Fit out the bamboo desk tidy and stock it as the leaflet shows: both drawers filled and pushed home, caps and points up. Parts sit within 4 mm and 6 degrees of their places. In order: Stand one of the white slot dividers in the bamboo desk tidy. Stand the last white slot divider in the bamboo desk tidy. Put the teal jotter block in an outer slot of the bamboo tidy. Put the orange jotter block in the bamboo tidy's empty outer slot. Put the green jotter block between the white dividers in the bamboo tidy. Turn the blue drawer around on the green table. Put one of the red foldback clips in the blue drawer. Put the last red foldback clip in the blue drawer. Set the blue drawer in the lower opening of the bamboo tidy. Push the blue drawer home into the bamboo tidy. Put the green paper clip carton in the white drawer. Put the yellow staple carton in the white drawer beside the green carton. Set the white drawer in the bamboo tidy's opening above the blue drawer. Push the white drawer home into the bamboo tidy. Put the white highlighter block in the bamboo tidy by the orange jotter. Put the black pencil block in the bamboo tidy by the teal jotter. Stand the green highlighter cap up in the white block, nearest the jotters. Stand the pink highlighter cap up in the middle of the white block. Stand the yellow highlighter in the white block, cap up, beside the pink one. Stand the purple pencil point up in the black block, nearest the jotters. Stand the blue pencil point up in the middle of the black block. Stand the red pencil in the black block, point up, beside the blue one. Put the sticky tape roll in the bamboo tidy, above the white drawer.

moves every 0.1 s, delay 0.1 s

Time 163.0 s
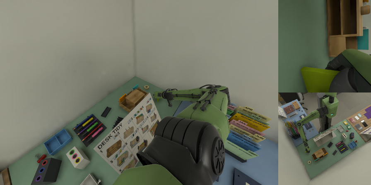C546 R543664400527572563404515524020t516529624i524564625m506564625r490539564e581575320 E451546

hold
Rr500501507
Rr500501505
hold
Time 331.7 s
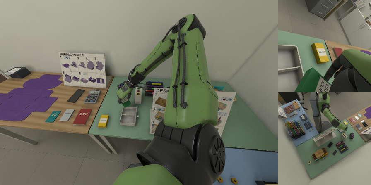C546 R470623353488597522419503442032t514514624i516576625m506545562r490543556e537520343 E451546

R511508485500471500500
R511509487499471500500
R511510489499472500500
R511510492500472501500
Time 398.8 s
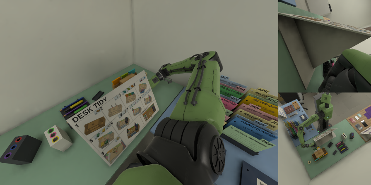C546 R505620377438577517450478416000t521544580i517548625m506543574r490540566e565546337 E451546

R488498510504504498500
R487499510504504498500
R487499509505504498500
R488498509505504498500
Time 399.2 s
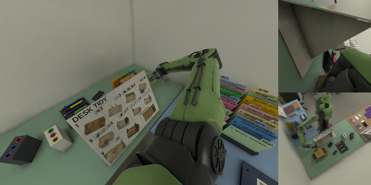C546 R500620381442577525445486418000t521544580i517548624m506543574r490540566e564544338 E451546

R488497509505504498500
R488498509505504498500
R489498508505504498500
R491498506504503499500
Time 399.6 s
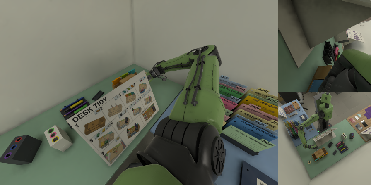C546 R495619386447577535439494421000t521544580i517548624m506543574r490540566e562541339 E451546

R494499504503502499500
hold
R500500500500500500500
R505501497498498501500
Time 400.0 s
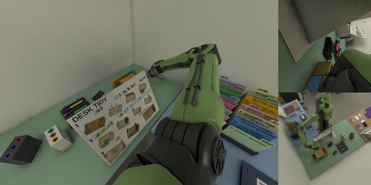C546 R492618387448576539438497422000t521544580i517548625m506543574r490540566e561540339 E451546

R509501494496497502500
R507501495496498502500
R503500497
R500500499
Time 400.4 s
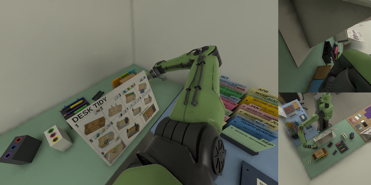C546 R495619385446577534440493420000t521544580i517548625m506543574r490540566e562541338 E451546

hold
R501499502
R509490510
R518480519
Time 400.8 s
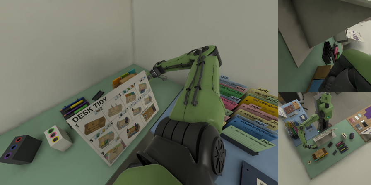C546 R496618386446577533440492420000t521544580i517548625m506543574r490540566e562541338 E451546

R522475521
R521476518499500500500
R513485511
R504495504500500500500
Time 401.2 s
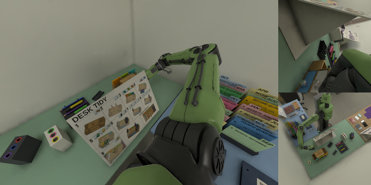C546 R505608394445577533440491420000t521544580i517548625m506543574r490540566e561540339 E451546

hold
R500500500
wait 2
R500495500e500496500
R499488500e500489500
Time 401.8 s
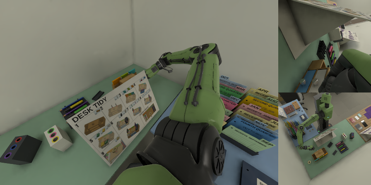C546 R505608394445577533440491420000t521544580i517548625m506543574r490540566e561539339 E451546

R499480499e500482500
R500475499e500478500
R500473499e500477500
R500475499e500478500
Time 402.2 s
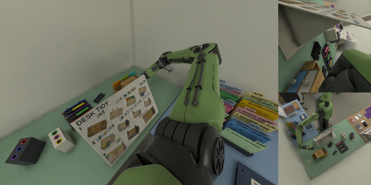C546 R505606395445577532440491420000t521544580i517548625m506543574r490540566e561540339 E451546

R500477499e500478500
R500480499e501479500
R500485499e501482500
R500493499e501491500
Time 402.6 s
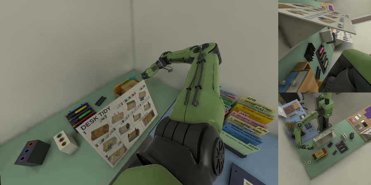C546 R505607395445577533440491420000t521544580i517548625m506543574r490540566e561540339 E451546

hold
hold
hold
hold
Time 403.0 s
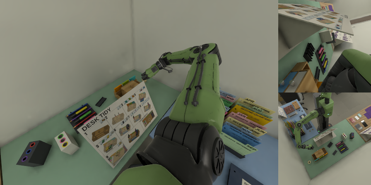C546 R505608394445577533440491420000t521544580i517548625m506543574r490540566e561539339 E451546

hold
Rt500501506i499507502m500500503
Rt498494526i500525505m499500518
Rt496472542i503543503m499519540
Rt495447535i503544499m500550545
Rt496453519i505534496m501560532
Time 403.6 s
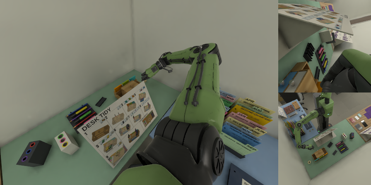C546 R505607395445577533440491420003t519539605i517570629m505544594r490540566e561539339 E451546

Rt498469502i505518496m501545511
Rt499488498i504512497m501521500
Rm500507499
hold
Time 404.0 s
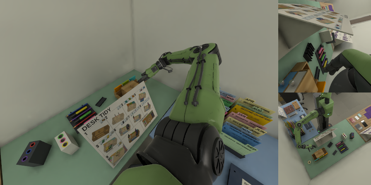C546 R505607395445577533440491420096t515490624i523600626m506604625r490540566e561539339 E451546

Rt500499500m500501500 B501500504
B504500515
B508500530
R497500500 B512500544
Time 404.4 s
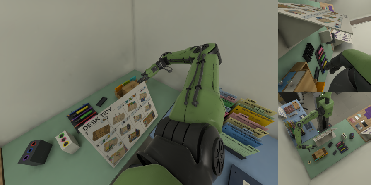C546 R505607395445577533440491420096t515488623i524605625m506606625r490540566e560539339 E451546

B516501555
R497500500 B518501564
B519501569
B520501571
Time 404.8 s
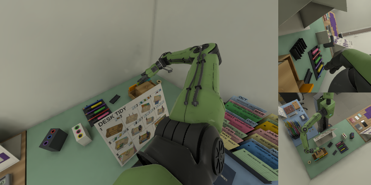C546 R505607394445577533440491420096t515488623i524605625m506606625r490540566e557539341 E451546

B520501571
B519501567
B517501561
B514501550
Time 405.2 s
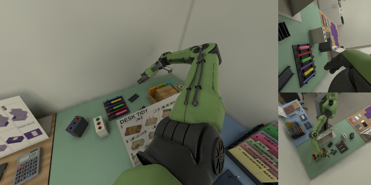C546 R505607394445577533440491420096t515488623i524605625m506606625r490540566e561539339 E451546

B510501538
R502499499 B506500523
B503500510
R503499499 B501500512
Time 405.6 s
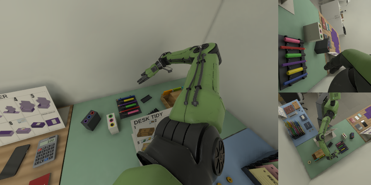C546 R505607394445577533440491420096t515488623i524605625m506606625r490540566e561539339 E451546

B500500527
R498500500 B500500542
B500500547
B500500539
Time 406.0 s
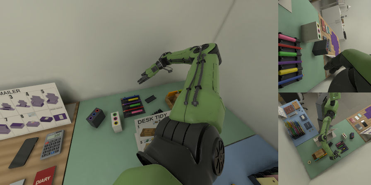C546 R505607394445577533440491420096t515488623i524605625m506606625r490540566e561539339 E451546

B500500521
hold
R503500500
hold
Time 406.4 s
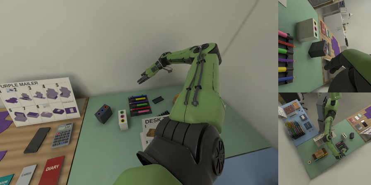C546 R505607394445577533440491420096t515488623i524605625m506606625r490540566e561539339 E451546

hold
hold
R489503495497502498500t500505501i500494501m500494500
R477506490494505495500t500511501i500488501m500488500
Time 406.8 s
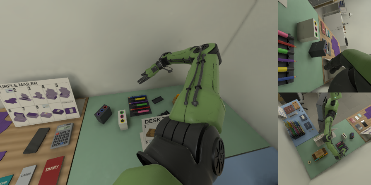C546 R505607395445577533440491420096t515488623i524605625m506606625r490540566e561539339 E451546

R464509482491507492500t500511501i500489500m500488500
R457512474489510491500t500513500m500488500
R456513468489511491500t500505500i500494499m500495500
R460512463489511491500t500505500m500495500
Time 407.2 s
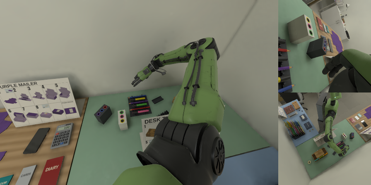C546 R492612387457586528431489429077t515500624i523592625m506593625r490540566e557534340 E451546

R464512459489512491500t500504500i500497500
R468512455489513491500t500512500i500496500m500494500r500501498
R472510452490513491500t500503500i500498500m500498500r500501500
R477509450490512491500t500498500i501500500
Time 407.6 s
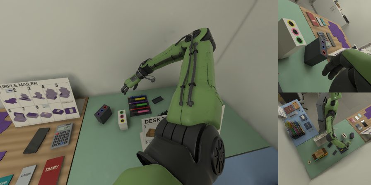C546 R476618369475595519417489445065t515508624i523587625m506588625r490540566e549528342 E451546

R482508448490513492500t500495500i500501500r500500501
R487506446491513493500
R491505446491513493500
R496503448492513493500
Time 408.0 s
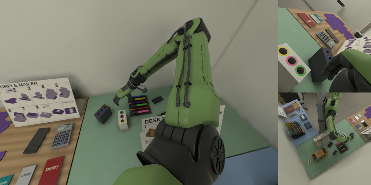C546 R469621349489599510408494461065t515507624i524587625m506587625r490541566e542521342 E451546

R499501459494510495500
R501500473496507497500
R501500487
hold
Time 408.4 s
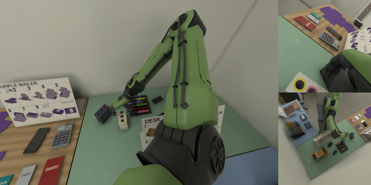C546 R468622328500600500402500479065t515507624i523587625m506587625r490541566e536517342 E451546

hold
hold
R500502500
R500509500e499508500
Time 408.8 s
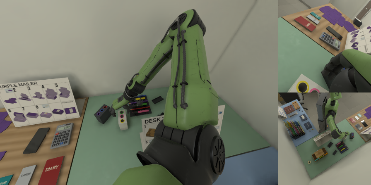C546 R468622327500600500402500479065t515507624i523587625m506587625r490541566e536517342 E451546

R500517500e499516500
R500520500e499520500
R500519500e499518500
R500512500e499512500
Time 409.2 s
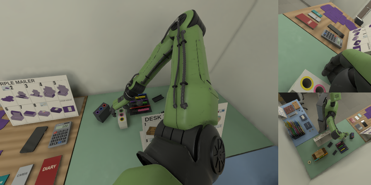C546 R468623327500600500402500479065t515507624i523587625m506587625r490541566e536517342 E451546

hold
hold
R500500499
hold
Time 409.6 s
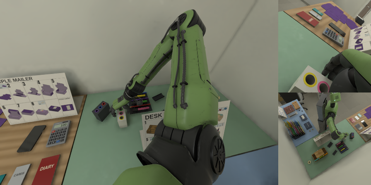C546 R468623327500600500402500479065t515507624i523587625m506587625r490541566e536517342 E451546

hold
Rt500505500i500495500m500495500
hold
Rt500505500i500495500m500495500
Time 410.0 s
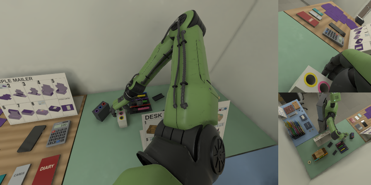C546 R468623327500600500402500479064t515507624i523586625m506586625r490541566e536517342 E451546

Rt500504500i500495500m500495500
Rt500504500i500495500m500495500
Rt500504500i500495500m500495500
Rt500504500i500495500m500495500
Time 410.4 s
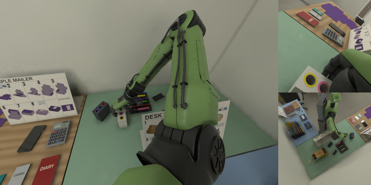C546 R468623327500600500402500479050t515514624i523578625m506578625r490541566e536517342 E451546

Rt500499500i500495500m500495500
Rt500508499i500497499m500497499r500500499
Rt501520497i500493499m500493498r500500497
Rt502531493i499489498m500489497
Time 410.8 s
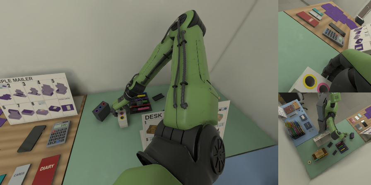C546 R468623327500600500402500479047t515513625i523575625m506575625r490541566e536517342 E451546

Ri499487498m500488496r500500497
Rt502529493i498484497m500485496r500500497
hold
Rr500500497
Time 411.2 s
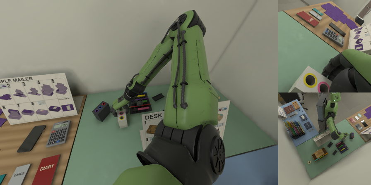C546 R468623327500600500402500479044t515517624i523576625m507576625r490541562e536517342 E451546

Rr500500497
hold
R499499500i499485497r500501497
R499494500e498493500
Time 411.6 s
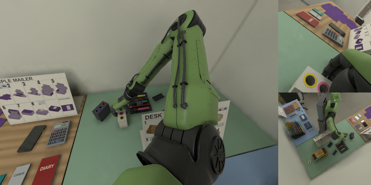C546 R468623327500600500402500479044t515516624i523575625m507576625r490541558e536517342 E451546

R500486500e498485500
R500479500r500501499e499479500
R501474500e499475499
R501472500e498474499
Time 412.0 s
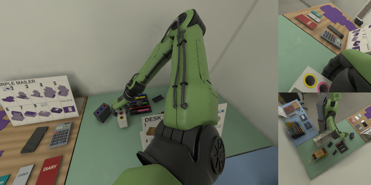C546 R468622327500600500402500479044t515516624i524575625m507576625r490542556e535518342 E451546

R501474500e498476499
R502476500e499477500
R503476500e499478500
R503478500t503530493r499501500e500479500
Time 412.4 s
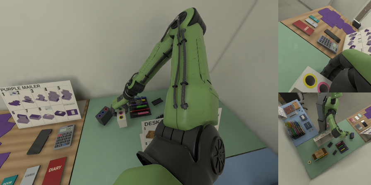C546 R468621327500600500402500479044t515516624i524575625m507576625r490542556e535517341 E451546

R502484500e501483501
R502492500e500492501
hold
hold
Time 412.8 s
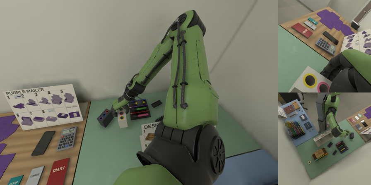C546 R468623327500600500402500479044t515516624i524575625m507576625r489543556e536517342 E451546

hold
hold
hold
B500500494
B500500483
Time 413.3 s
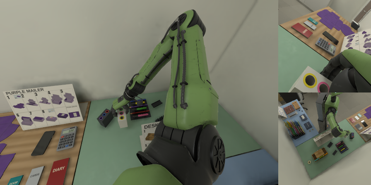C546 R468623327500600500402500479044t516516624i524575625m507576625r489543556e536517342 E451546

B500500468
R501500500 B500500455
R501500500500501500500 B500500445
B500500437
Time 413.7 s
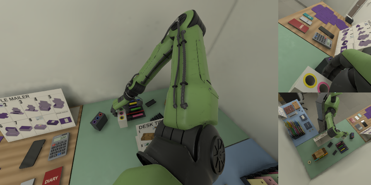C546 R468623327500600500402500479044t516516624i524575625m507576625r489543556e533517342 E451546

B500500430
B500500427
B500500427
B500500428
